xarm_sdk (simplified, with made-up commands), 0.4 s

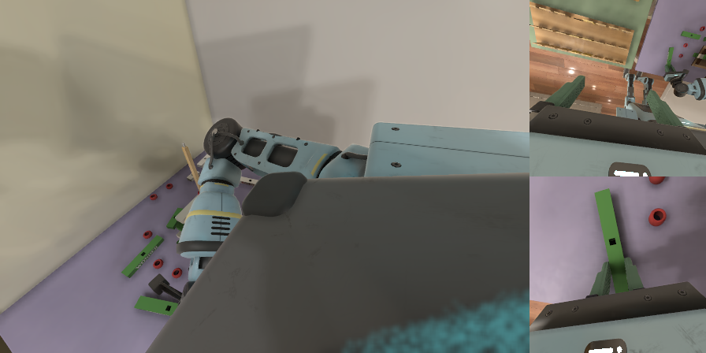R 357 -48 17, 45 15 -88, 30 -95 0, 25. L 372 344 548, 0 0 -100, 0 -100 0, 110. Base. Head -63 45. Camera 152 -72 551, 32 -63 -71, -89 -46 0
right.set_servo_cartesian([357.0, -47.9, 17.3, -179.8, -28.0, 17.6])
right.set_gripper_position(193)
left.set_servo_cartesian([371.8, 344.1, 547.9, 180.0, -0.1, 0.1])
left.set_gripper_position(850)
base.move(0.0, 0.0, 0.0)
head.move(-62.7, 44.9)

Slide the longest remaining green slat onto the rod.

right.set_servo_cartesian([357.3, -48.5, 26.3, -179.8, -28.0, 17.6])
right.set_gripper_position(94)
left.set_servo_cartesian([371.8, 344.0, 548.0, 180.0, -0.1, 0.1])
